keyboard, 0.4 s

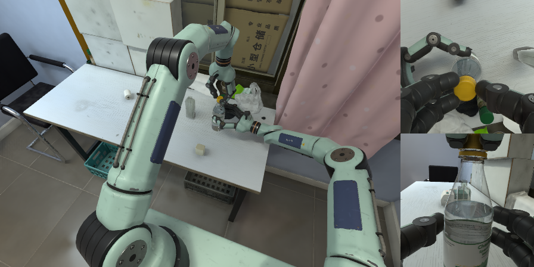R 99 736 713, -84 5 54, 54 0 84, 52, tips 0 -37 176, 15 38 178, -15 38 178. L 91 628 718, 0 100 0, -84 0 54, 19, tips 0 21 176, 15 -19 177, -15 -21 177. Camera 853, 0 78 62, 100 0 0

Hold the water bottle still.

R> x15 L> w1 e22 x15
